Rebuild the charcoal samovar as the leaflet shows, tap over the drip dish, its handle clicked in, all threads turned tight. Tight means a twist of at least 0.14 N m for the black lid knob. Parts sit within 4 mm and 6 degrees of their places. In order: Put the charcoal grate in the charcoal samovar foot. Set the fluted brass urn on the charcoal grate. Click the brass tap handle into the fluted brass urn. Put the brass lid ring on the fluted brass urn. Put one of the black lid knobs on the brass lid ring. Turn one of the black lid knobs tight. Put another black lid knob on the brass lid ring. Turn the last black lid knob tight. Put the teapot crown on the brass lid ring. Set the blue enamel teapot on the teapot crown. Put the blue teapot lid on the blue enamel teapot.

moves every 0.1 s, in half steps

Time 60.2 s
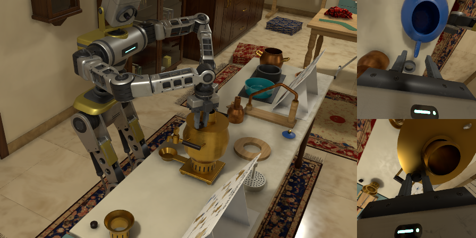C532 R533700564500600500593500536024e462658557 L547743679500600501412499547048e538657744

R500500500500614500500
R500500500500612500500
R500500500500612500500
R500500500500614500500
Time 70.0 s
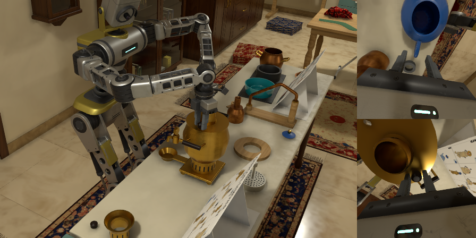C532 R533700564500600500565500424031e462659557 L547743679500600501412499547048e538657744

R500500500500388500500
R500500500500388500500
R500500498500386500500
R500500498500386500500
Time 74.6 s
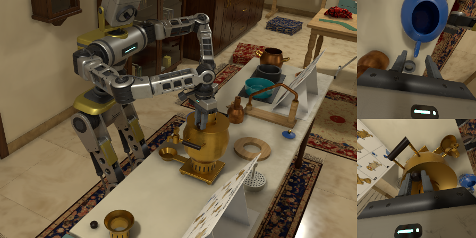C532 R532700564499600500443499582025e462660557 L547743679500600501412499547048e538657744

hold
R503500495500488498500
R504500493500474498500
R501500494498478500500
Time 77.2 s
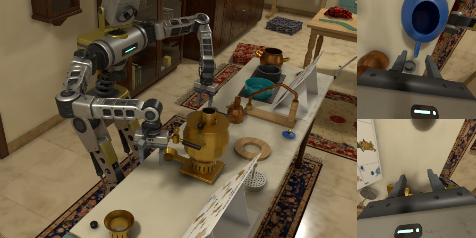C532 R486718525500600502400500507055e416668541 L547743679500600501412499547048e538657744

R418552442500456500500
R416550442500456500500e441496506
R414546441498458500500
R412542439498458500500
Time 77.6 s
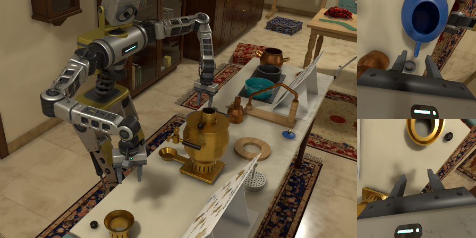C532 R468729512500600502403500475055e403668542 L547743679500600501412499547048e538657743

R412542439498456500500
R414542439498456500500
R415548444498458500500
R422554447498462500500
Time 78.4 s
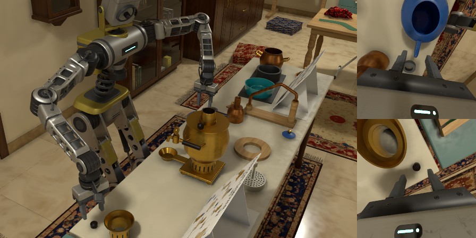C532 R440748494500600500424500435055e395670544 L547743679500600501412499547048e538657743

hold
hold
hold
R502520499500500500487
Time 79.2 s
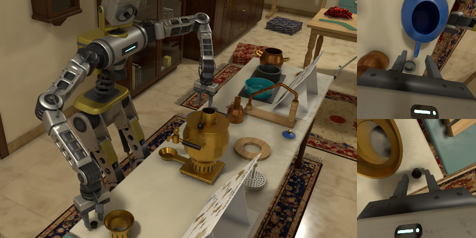C532 R441759494500600501424500435042e399674544 L547743679500600501412499547048e538657743

R500526500
R500512500
hold
hold
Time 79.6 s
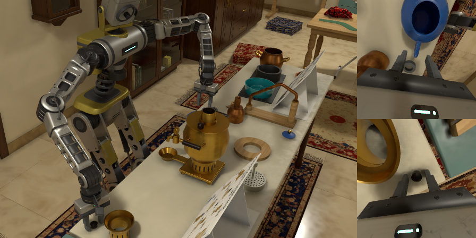C532 R441763494500600500424500435042e400675544 L547743679500600501412499547048e538657743

R500500500500500500460
R500498500500500500460
R500500500500500500466
hold
R500500500
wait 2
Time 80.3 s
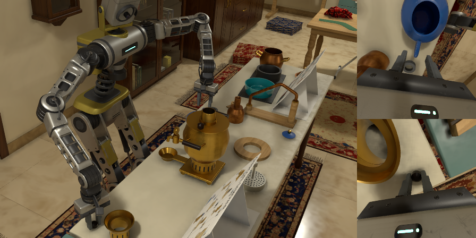C532 R441763494500600500424500435024e400675544 L547743679500600501412499547048e538657743

R505472505500496500500
R513446516500490500500
R526432535500478500500
R542430556500468500500
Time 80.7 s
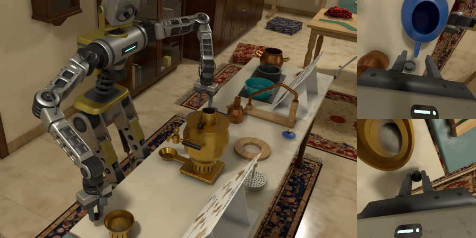C532 R444753497500600499430500428024e396671544 L547743679500600501412499547048e538657743

R551434567500462500500
R554440571502458500500
R558446574502456500500
R560448575500458500500
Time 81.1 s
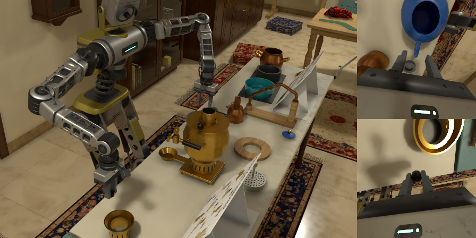C532 R455740512500600499455500411024e393667545 L547743679500600501412499547048e538657743

R559450577500458500500
R561450575500458500500e525496492
R561452575502458500500e535498490
R561452575502460500500e542500490
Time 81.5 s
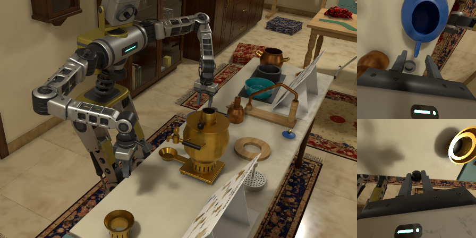C532 R468729528500600499485499401024e398667543 L547743679500600501412499547048e538657743

R561452575502460499500e550500490
R563452576500462498500
R564452574500464498500
R564450574500464500500
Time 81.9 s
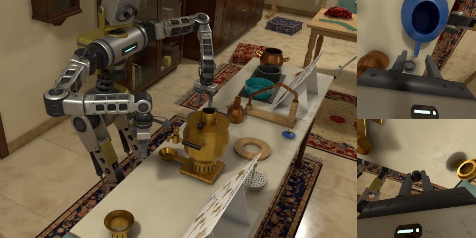C532 R482719544502600500513499401024e409667541 L547743679500600501412499547048e538657743

R562450573500464500500
R564450572500464498500
R565450570502466499500
R567450570502466499500
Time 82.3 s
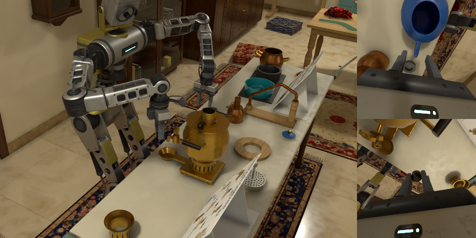C532 R494709558502600500536499407024e426666541 L547743679500600501412499547048e538657743

R567450570500466498500
R567450570500468498500
R569450571500468498500e585460532 Le500502500
R570452567500466500500e579446537
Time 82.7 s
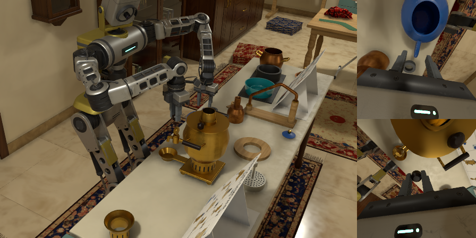C532 R511697575503600502560500420024e445660546 L547743679500600501412499547048e538657743

R572452566500466500500e579452545
R575456564502466499500e578452553
R579462561502464499500e576458560
R586468553500460500500
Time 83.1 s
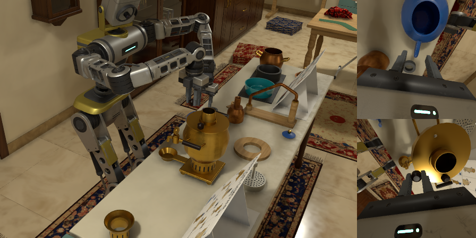C532 R527687589502600503579501439024e462650558 L547743679500600501412499547048e538657743

R594488536498456500500
R596508514496456501500
R578524493494464500500
R554530481494474499500
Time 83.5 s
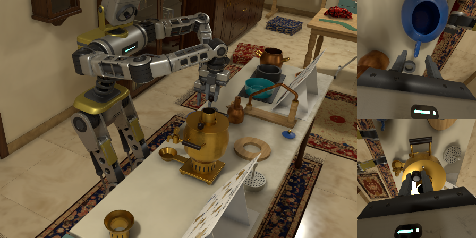C532 R546688593499600501594501465024e478648575 L547743679500600501412499547048e538657743

R529522483
hold
R500502498500500500500
hold
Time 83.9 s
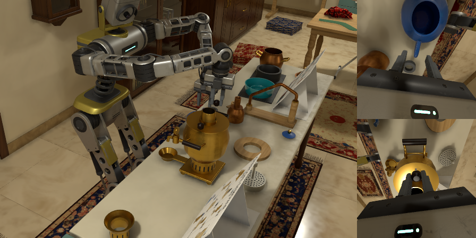C532 R549690591500600500596500471024e480649578 L547743679500600501412499547048e538657743

hold
R500520502
R501538504
R499540504
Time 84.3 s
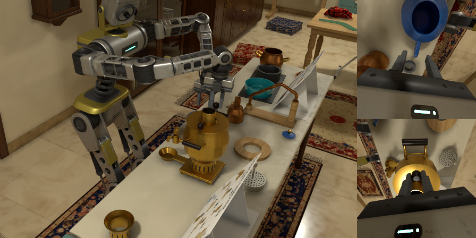C532 R549694591500600500596500470024e480651577 L547743679500600501412499547048e538657743

R500530502
R500522500500500498500
R500522500
hold
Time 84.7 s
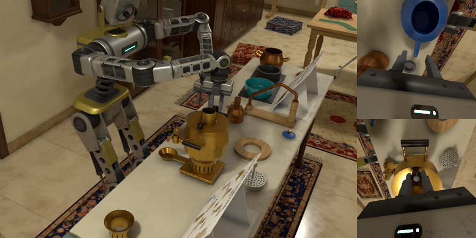C532 R549697592501600500596499470024e479653576 L546743679500600501412500547048e538657743

R500522498
hold
hold
R500504494
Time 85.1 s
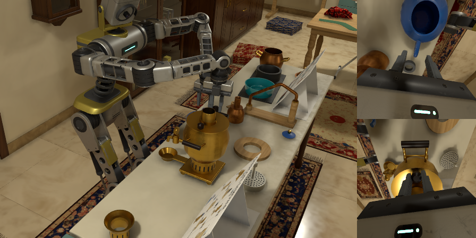C532 R549698592501600500596499471024e479653576 L546743680500600501412500547048e538657743

R500488494
R499466489500500502500
R496450491
R497464495
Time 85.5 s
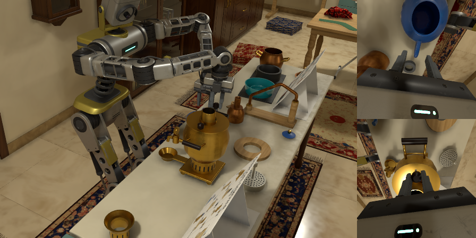C532 R549692590500600500596500471024e479650577 L547743679500600501412499547048e538657743

hold
hold
R500500500
R500502500502500499500
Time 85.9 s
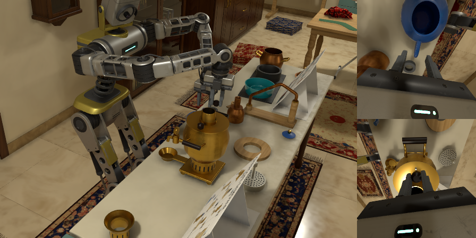C532 R549691590500600500596500471024e479649577 L547743679500600501412499547048e538657743

R500512502516500496500
R499522504527500492500
R500524502524500494500
R500522502516500496500
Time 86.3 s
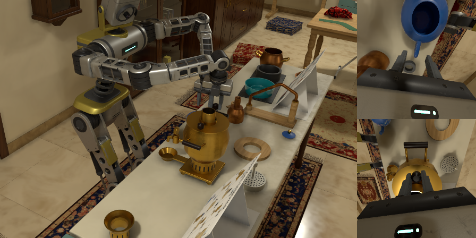C532 R549695591505599515596500471024e476653572 L547743679500600501412499547048e538657743

R500522502
R500524502502500499500
R500524500
R500518500
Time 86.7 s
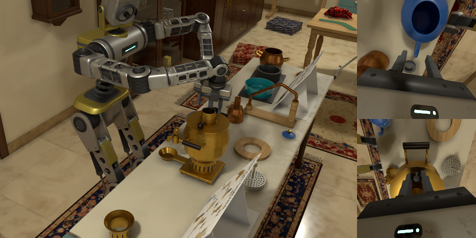C532 R549700591505598517596500471024e475657570 L547743679500600501412499547048e538657743

R500508500
hold
hold
R500502500500500500510
R500502500500500500507
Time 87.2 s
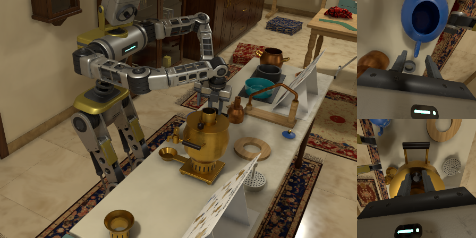C532 R549700591505598518596500471028e475657570 L547743679500600501412499547048e538657743

hold
hold
R500498500496490501500
R500494500491472502500
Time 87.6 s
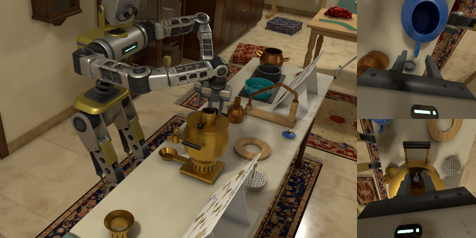C532 R549700591504599516597500476031e476657570 L547743679500600501412499547048e538657743

R500492500485450502500
R499496498479434501500
R499500498480424499500
R500500498484420496500
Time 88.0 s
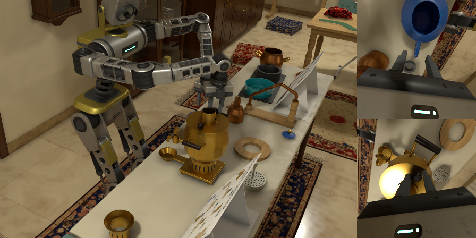C532 R548699591499600503597500526031e479654575 L547743679500600501412499547048e538657743

R500500500490418498500
R500500500496418499500
R500500500498426500500
R500500500500438500500
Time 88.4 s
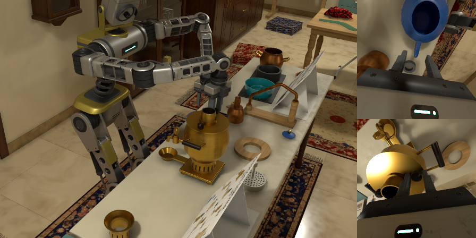C532 R549699591500600500568500574031e479654575 L547743679500600501412499547048e538657743

R500500500500458500469
R500502500500480500500
hold
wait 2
R500504500
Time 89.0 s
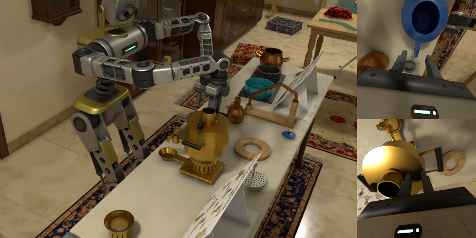C532 R549699591500600500557500582025e479654575 L547743679500600501412499547048e538657743

hold
R500506500
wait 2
R500506500500544500500
R500506500500590500500
R500506500500608500500
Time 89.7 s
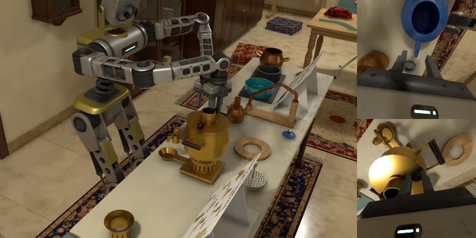C532 R549699591500600500579500561025e479654575 L547743679500600501412499547048e538657743

R500506500500608500500
R500506500500608498500
R500506500500608498500
R500504500500610500500
